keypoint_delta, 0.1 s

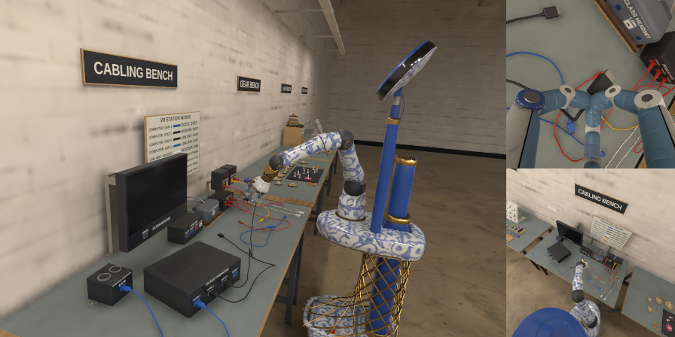R 15 522 1443, -44 84 31, 15 -27 95, 0, tips 0 -8 134, 5 3 131, -7 7 135. Base. Camera 702, 1 24 97, 100 -6 0

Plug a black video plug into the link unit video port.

R486501490501506495523491541t500524478i475485471m528481464 B500500500
